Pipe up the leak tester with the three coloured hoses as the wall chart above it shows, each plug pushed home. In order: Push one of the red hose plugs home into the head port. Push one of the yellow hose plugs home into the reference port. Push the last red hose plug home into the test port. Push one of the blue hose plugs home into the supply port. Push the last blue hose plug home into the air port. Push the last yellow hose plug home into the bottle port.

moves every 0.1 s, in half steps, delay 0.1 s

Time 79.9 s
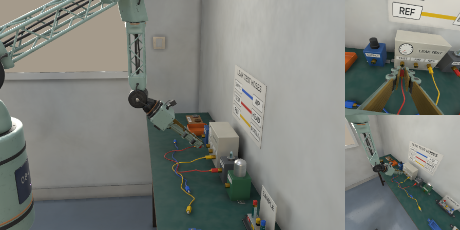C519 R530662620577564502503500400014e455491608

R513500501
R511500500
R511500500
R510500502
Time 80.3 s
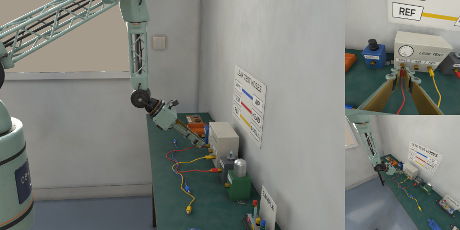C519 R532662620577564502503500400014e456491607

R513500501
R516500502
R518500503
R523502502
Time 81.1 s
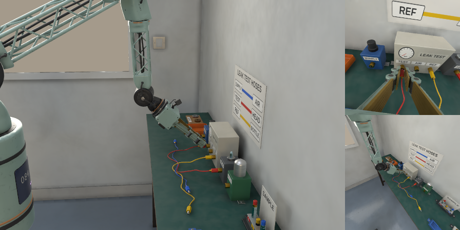C519 R534662621575566501503499400014e458490606

R537502503
R541502505
R500502500500500500500
hold
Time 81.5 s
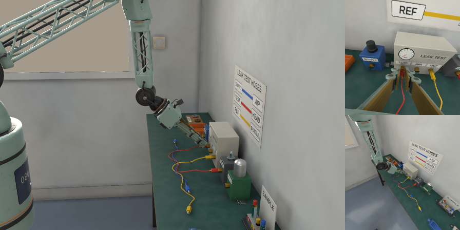C519 R535662621574567502503499400014e458490605

hold
hold
hold
hold
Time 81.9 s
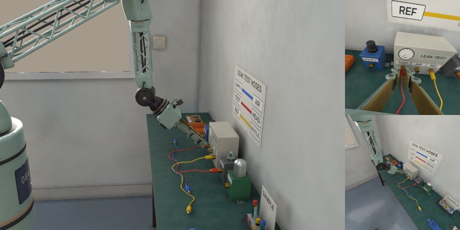C519 R535662621575567502503499400014e458490605

R493502497
R488500498
hold
hold
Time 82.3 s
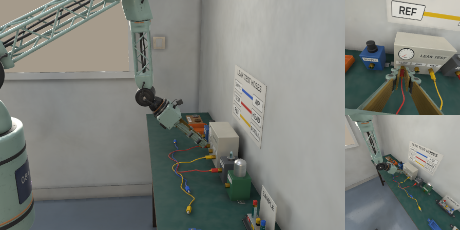C519 R535662621575566502503499400014e458490605

R500498500500500500500
hold
hold
hold
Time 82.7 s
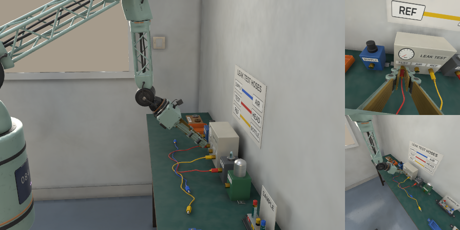C519 R535662621575566502503499400014e458490605

R500500500
hold
hold
hold
R500500500500500500522
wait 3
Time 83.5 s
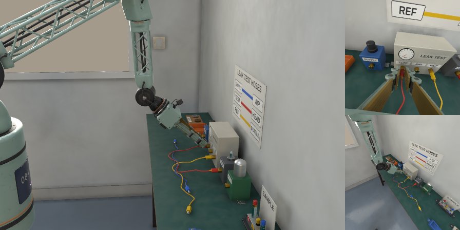C519 R535662621575566502503499400022e458490605

hold
hold
R498500499
R492498499
R483494500499500502500
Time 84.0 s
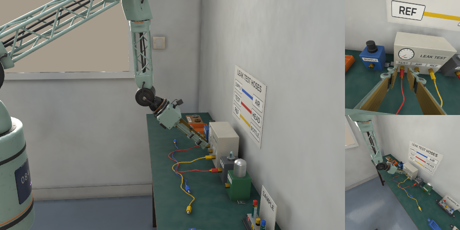C519 R535662621575566502503499400036e458490605

R480484501
R480476501
R476470502500494500500
R470470506500488500500
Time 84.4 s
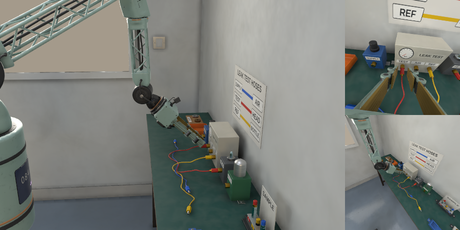C519 R532660621574567502503499400036e456487605

R467476513500474500500
R468484522500462500500
R469494527500452500500
R470500529500446500500
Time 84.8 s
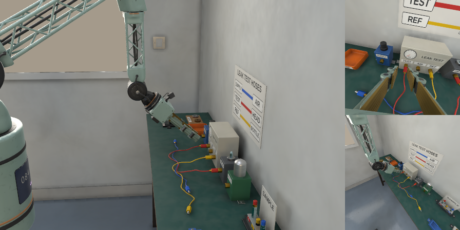C519 R525654623573567514520499402036e454481602

R470504534502442501500
R471502532504442501500
R471502532504440501500
R472500534504440501500
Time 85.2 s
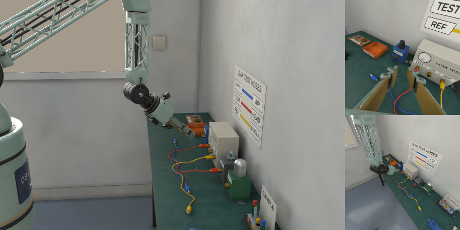C519 R519654630564566539554497416036e462480594

R472502534506440502500
R472502534506440502500
R475504533505438504500
R475504533503438503500
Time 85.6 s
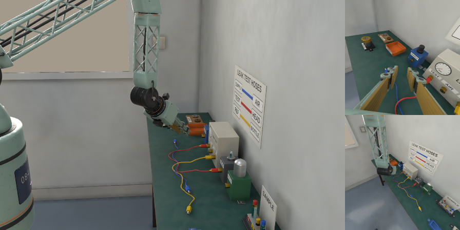C519 R512654637544566561582497443036e472481583

R475510531503440503500
R475514531503442503500
R480516529503448503500
R485514522504458501500
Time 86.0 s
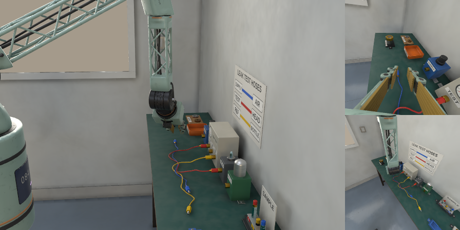C519 R507656644517566574598498479036e480484574

R491512514504474501500
R496508505502486501500
hold
hold
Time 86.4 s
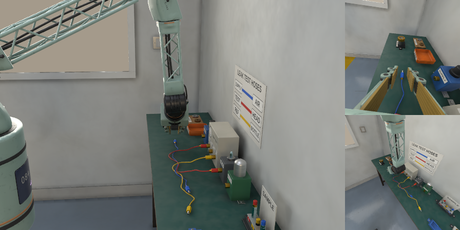C519 R504658647501565576600499500036e484488571

hold
hold
hold
R501506503502500501500
R504512506
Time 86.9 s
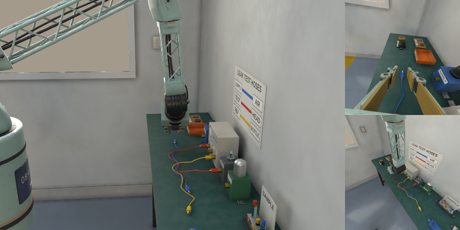C519 R504658647500565576600499501036e484488571

R507530511501502503500
R506544517501504503500
R505554521
R504552519
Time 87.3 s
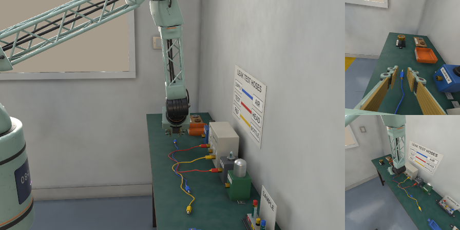C519 R505664649500564577600501500036e486494573

R500536511
R502520507
hold
R500502500
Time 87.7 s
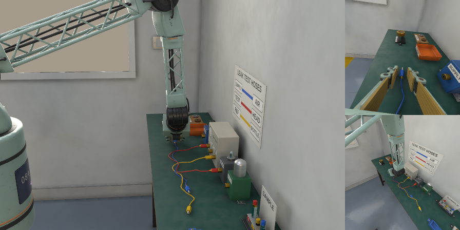C519 R506672652500564577600501499036e487502576

hold
R500500500500500500464
hold
hold
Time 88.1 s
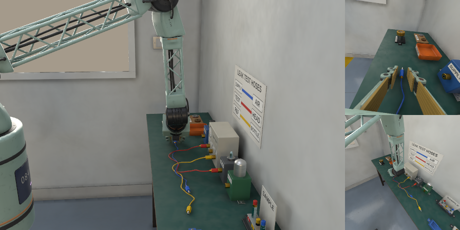C519 R506672652500564577600501499036e487502576

hold
hold
hold
hold
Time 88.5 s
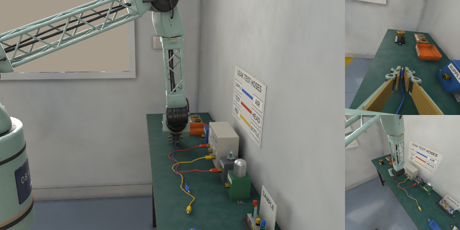C519 R506672652500564577600501499014e487502576

hold
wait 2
R500496500
R500492500
R500482500500502500500
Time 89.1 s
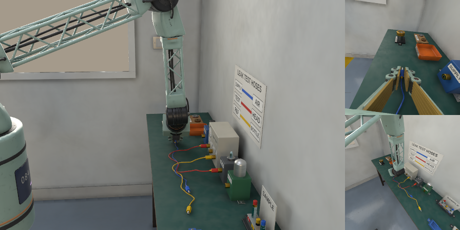C519 R506672652500564577600501499014e487502576

R501472498500508500500
R504462500500518500500
R507458498500528500500
R510464497498538499500
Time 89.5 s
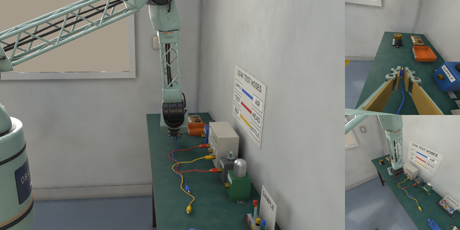C519 R507665652507563577600501490014e485497576

R510472495498546499500
R515486495499552497500
R515496495499554497500
R515500495499554497500
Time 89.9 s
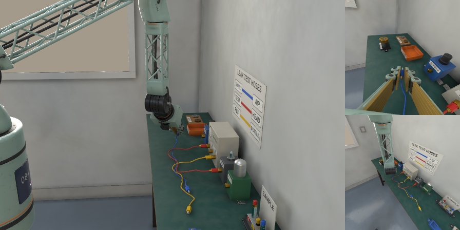C519 R509660651530564571592501460014e476489583

R515500495496556499500
R516500497497556497500
R516502497497556497500
R516502497497556497500
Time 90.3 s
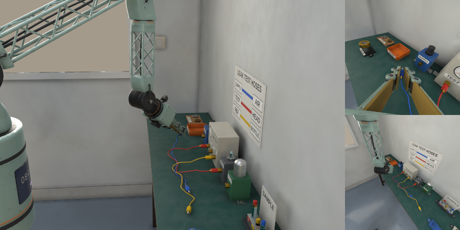C519 R513660650553564556571502430014e465488597

R516502497496558499500
R517500500496558499500
R519500501496556499500
R521502501497554497500
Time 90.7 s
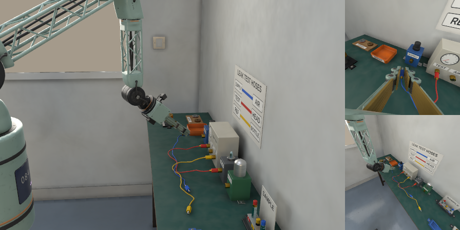C519 R517660650570564532541502409014e451489610

R523504500496548499500
R525506503496538499500
R523508502498526499500
R518510503501514498500
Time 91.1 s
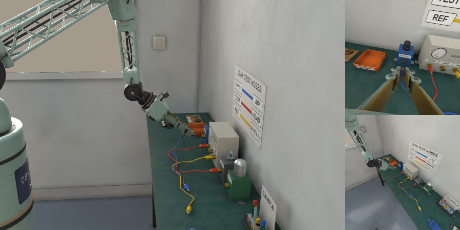C519 R522661650576564509512500401014e442491619

R514510503
R508508501
R504506501
R502502501
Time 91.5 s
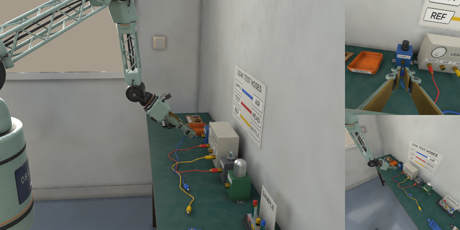C519 R524663650577564506508500400014e442494621

hold
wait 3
R502500501
R508500501
R513500501
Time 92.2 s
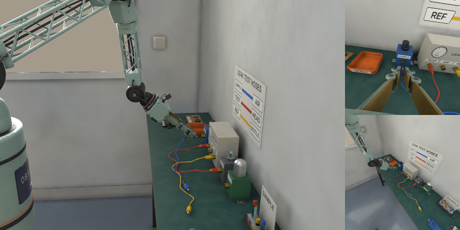C519 R524663650577563506508500400014e442495620

R513500501
R511500500
R511500500
R513500501
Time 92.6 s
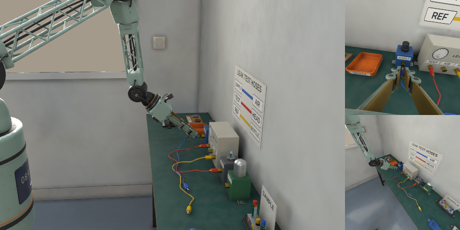C519 R527663650577564506508500400014e444495620

R513498501
R513498501
R512500502
R512500502
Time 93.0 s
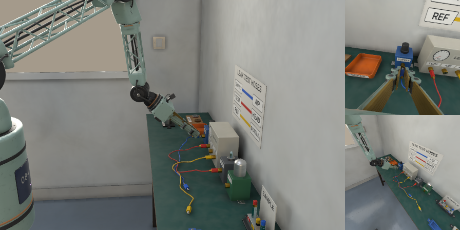C519 R529663650577564506508500400014e445495619

R512500502
R516500502
R518500503
R520502503
